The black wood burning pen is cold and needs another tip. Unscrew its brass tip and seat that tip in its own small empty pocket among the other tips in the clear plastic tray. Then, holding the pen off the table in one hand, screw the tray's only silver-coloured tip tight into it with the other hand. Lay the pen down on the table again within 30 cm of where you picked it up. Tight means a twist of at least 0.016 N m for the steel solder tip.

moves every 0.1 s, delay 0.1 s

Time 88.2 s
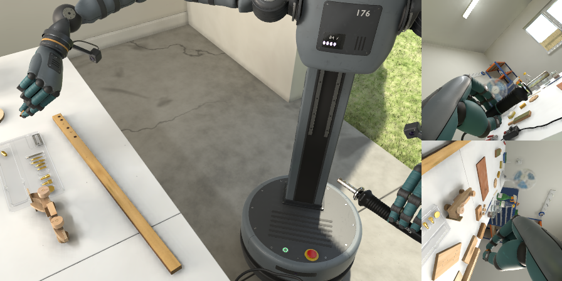C542 R402644434430561463546500411000t516538625i516556626m506545564r490543557l478541552e473607514 L577639357442558442546582535016t515470624i521439625m504439625r487441622l472443609e672632431

R501522501e499523498 L501522501e499523500
R502525501t500509497e499523498 L501525501e498526500
R502524501e499522498 L501524501e498525500
R501521502e499522498 L502521500e499522499
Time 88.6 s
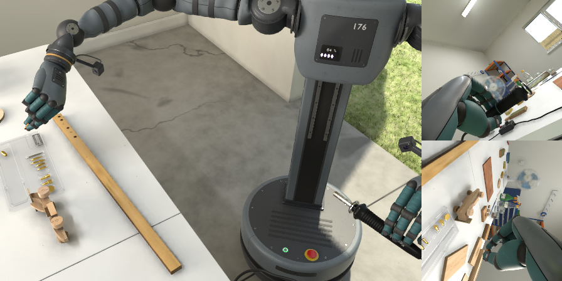C542 R402653434430561463546500411000t516538625i516556626m506545564r490543557l478541552e473614514 L577648358442557442546582535016t515470624i521439625m504439625r487441622l472443609e672640431

R501520501e499523498 L502521500e499522499
R501520501e499524498 L501521501e499521499
R502519501e499522498 L501520501e499520499
R502520501e499521498 L501520501e499521499
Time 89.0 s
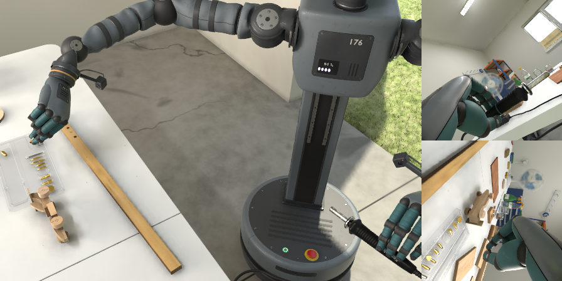C542 R402663434430561464546500411000t515538625i516556626m506545564r490543557l478541552e473624514 L578659357442558442546582535016t515470624i521439625m504439625r487441622l472443609e672650431

R501520501e499523498 L501521501e499522499
R501520501e499524498 L501520501e499522499
R501520501e499523498 L501520501e499521499
R502519501e499522498 L501519501e499519499
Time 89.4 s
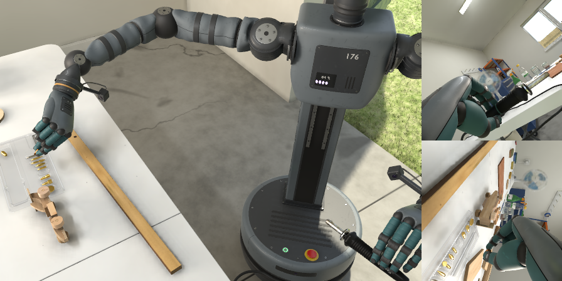C542 R402674434430561464546500411000t515538625i516556626m506545564r490543557l478541552e473635514 L578669357442557442546582535016t515470624i521439625m504439625r487441622l472443609e672662431

R502515501e500520499 L502515501e500516498
R502509501e500516498 L502509501e500510498
Le500503498
hold
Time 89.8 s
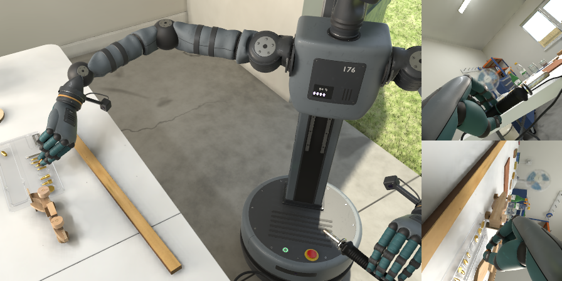C542 R402679434430561464546500411000t515538625i516556626m506545564r490543557l478541552e473642515 L578675357442557442546582535016t515470624i521439625m504439625r487441622l472443609e672667431

Lt501480493m501504499r501504499
hold
hold
R500505500500498500500
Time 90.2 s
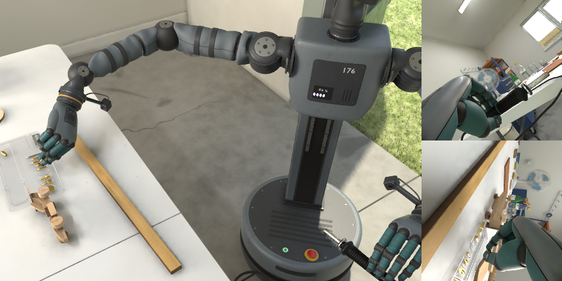C542 R402679434430561464546500411000t515538625i516556626m506545564r490543557l478541552e473642515 L578675358442557442546582535016t515470624i521439625m505439626r488441622l472443609e672667431

R500510500500497500500
R500510500500497500500
R501508500
R501506500500499500500
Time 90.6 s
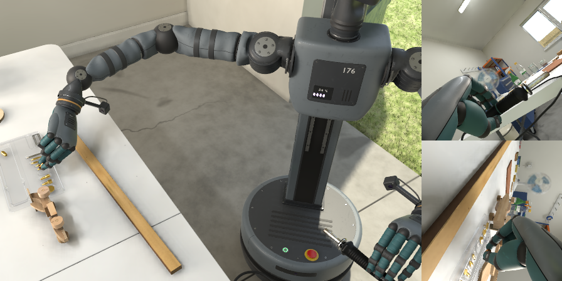C542 R402683434431562461549500413000t515538625i516556626m506545564r490543557l478541552e472643513 L578675358442557442546582535016t515470624i521439625m505439626r488441622l472443609e672667431

R501505501
R501504501
R501503501
hold
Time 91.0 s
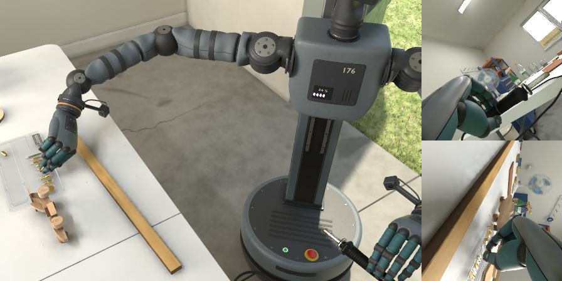C542 R402685434432562461550500413000t515538625i516556626m506545564r490543557l478541552e472644512 L578675358442557442546582535016t515470624i521439625m505439626r488441622l472443609e672667431

R502500501
hold
hold
Rt501507498i501493498
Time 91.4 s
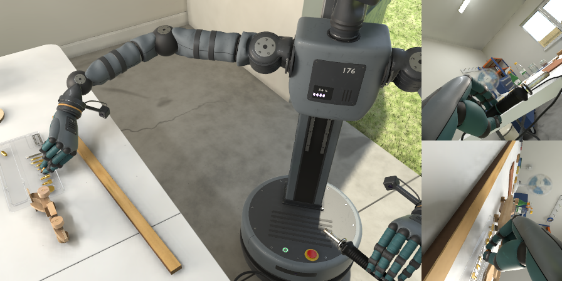C542 R402686434432562461550500413000t515538625i516556626m506545564r490543557l478541552e472644512 L578675358442557442546582535016t515470624i521439625m505439626r488441622l472443609e672667431

Rt500502499i500497499
Rt500499500i500501500
Rt500499500i500501500
Rt500498500i500502500
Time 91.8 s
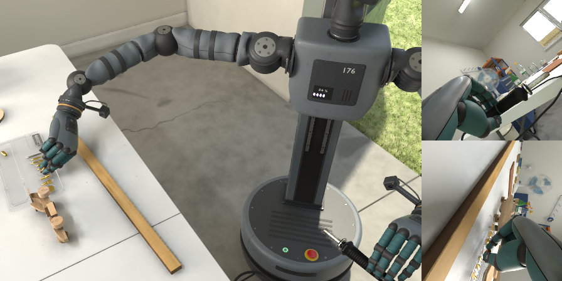C542 R402686434432562461550500413000t515537625i516557626m506545564r490543557l478541552e472644512 L578675358442557442546582535016t515470624i521439625m505439626r488441622l472443609e672667431

Rt500498500i500502500
Rt500494500i499506500m500500502r500499501l500499501
Rt500496499i499504499m500499505r500498504l501498503
Ri499504499m500500504r500500504l500499502
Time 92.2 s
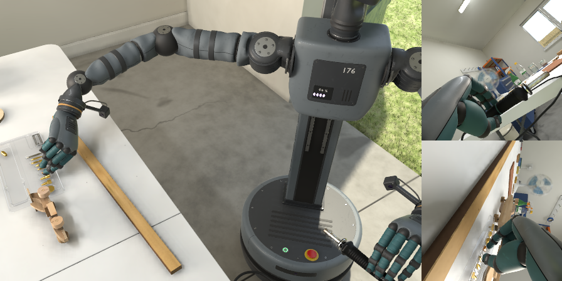C542 R402686434432562461550500413006t515532625i516561626m506544566r490541559l478540554e472644512 L578675358442557442546582535016t515470624i521439625m505439626r488441622l472443609e672667431

Rm500501504r500499503l500500502
Rt500501500i500501500m500501503r500500502l500500502
R501495501t500501500m500500502r500500502 Lt502480493r500505498
R501490501i500499501m500500502r500500502
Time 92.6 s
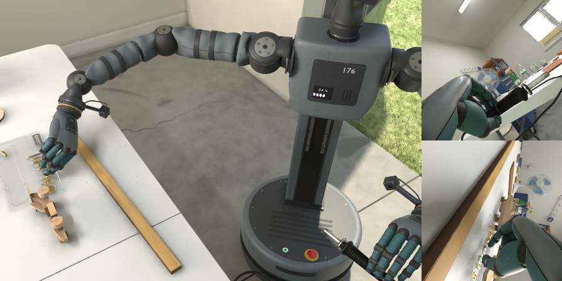C542 R402685434432562461550500413007t515532624i516563625m506545571r490541562l478540556e472644512 L578675358442557442546582535016t515470624i521439625m505439626r488441622l472443609e672667431

R501485501m500500502r500500502l500500502
R501481501i500498500r500500502
R501477501r500500502
R501477501m500499501l501500501
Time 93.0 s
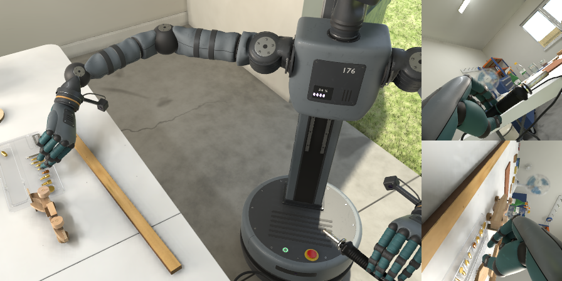C542 R402679434432562461550500413006t515533624i516561626m506545573r490541565l478540558e472643513 L578675358442557442546582535016t515470624i521439625m505439626r488442622l472443609e672667431

R501485501r500499501
Rm500499501
Rl500499501
Rm500500501
Ri500501500
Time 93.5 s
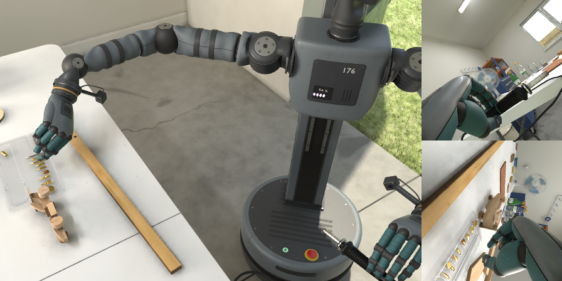C542 R402674434432562461550500413005t515533624i516561625m506544574r490540566l478539560e472643513 L578675358442557442546582535016t515470624i521439625m505439626r488442622l472443609e672667431

Rt514506500i499508501m500499504r500500501
Rt538522491i500539498m498509530r500500517l501499504
Rt548539477i504565485m496551551r496527548l497508529
Rt535551462i509565475m497595532r492579546l488543544
Rt505553456i509542477m500594501r493598516l478576525
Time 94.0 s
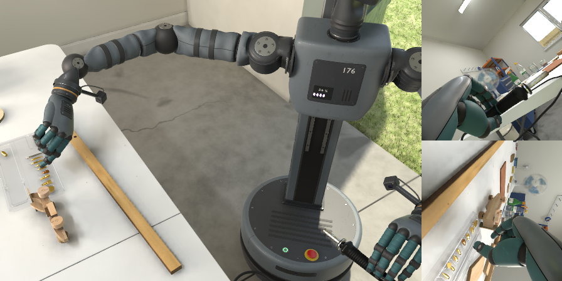C542 R402674434432562461550500413016t560559611i517611620m503569620r488549602l480541578e472643513 L578675358442557442546582535016t515470624i521439625m505439626r488442622l472443609e672667431

Rt493534470i507518486l483571500
Rt494514487l493535489
Rt499498502i498490509m500501499r500509492l500511492
Rt498485511i492461524m499458517r501483510l501496503
